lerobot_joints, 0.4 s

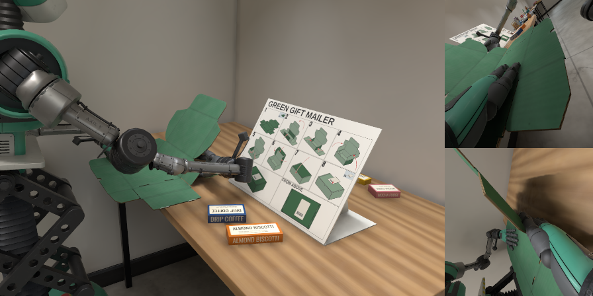R joints 50 23 -28 38 113 -108 15, 473 -145 875, -75 62 21, 46 73 -50, 27, tips 54 105 74, 26 141 100, 4 153 102, -18 145 97, -38 120 89. L joints -16 30 -3 116 78 -59 -71, 340 135 728, 15 -32 -94, -33 88 -35, 34, tips 59 -103 73, 27 -147 92, 4 -158 96, -18 -148 93, -40 -125 83. Torso joints 240. Base. Camera 10 -1130 1265, 49 81 -32, 85 -52 1
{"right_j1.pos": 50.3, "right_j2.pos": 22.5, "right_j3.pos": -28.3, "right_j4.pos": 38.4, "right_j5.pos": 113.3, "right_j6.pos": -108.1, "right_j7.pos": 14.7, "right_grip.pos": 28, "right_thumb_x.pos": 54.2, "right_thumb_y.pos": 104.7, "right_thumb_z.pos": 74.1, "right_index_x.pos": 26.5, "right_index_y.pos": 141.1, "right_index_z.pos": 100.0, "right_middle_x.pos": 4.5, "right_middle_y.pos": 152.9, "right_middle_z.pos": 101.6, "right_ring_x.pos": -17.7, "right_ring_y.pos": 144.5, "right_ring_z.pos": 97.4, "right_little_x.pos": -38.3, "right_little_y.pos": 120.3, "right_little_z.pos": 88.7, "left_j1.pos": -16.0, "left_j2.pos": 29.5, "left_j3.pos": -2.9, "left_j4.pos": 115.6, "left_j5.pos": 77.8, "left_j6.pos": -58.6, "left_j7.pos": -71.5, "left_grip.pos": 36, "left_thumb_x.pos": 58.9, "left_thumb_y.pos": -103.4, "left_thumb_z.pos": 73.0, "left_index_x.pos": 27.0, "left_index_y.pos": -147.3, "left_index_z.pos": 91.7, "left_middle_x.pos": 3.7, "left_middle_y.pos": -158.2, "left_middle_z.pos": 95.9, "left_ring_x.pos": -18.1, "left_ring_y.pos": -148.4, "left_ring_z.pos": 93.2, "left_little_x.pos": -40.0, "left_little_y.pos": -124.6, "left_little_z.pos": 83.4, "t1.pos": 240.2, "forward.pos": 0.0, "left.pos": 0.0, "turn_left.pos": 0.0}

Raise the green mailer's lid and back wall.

{"right_j1.pos": 50.7, "right_j2.pos": 22.4, "right_j3.pos": -28.4, "right_j4.pos": 38.0, "right_j5.pos": 113.0, "right_j6.pos": -108.0, "right_j7.pos": 14.4, "right_grip.pos": 30, "right_thumb_x.pos": 57.3, "right_thumb_y.pos": 102.6, "right_thumb_z.pos": 75.2, "right_index_x.pos": 26.8, "right_index_y.pos": 144.5, "right_index_z.pos": 95.5, "right_middle_x.pos": 4.5, "right_middle_y.pos": 153.0, "right_middle_z.pos": 101.6, "right_ring_x.pos": -17.6, "right_ring_y.pos": 144.5, "right_ring_z.pos": 97.4, "right_little_x.pos": -41.2, "right_little_y.pos": 124.6, "right_little_z.pos": 81.3, "left_j1.pos": -14.6, "left_j2.pos": 30.3, "left_j3.pos": -5.3, "left_j4.pos": 115.2, "left_j5.pos": 72.5, "left_j6.pos": -59.0, "left_j7.pos": -67.2, "left_grip.pos": 19, "left_thumb_x.pos": 55.9, "left_thumb_y.pos": -103.5, "left_thumb_z.pos": 74.9, "left_index_x.pos": 26.1, "left_index_y.pos": -138.5, "left_index_z.pos": 102.7, "left_middle_x.pos": 6.9, "left_middle_y.pos": -146.4, "left_middle_z.pos": 109.3, "left_ring_x.pos": -16.9, "left_ring_y.pos": -141.6, "left_ring_z.pos": 101.6, "left_little_x.pos": -40.1, "left_little_y.pos": -123.3, "left_little_z.pos": 84.6, "t1.pos": 239.5, "forward.pos": 0.0, "left.pos": -0.1, "turn_left.pos": 0.0}
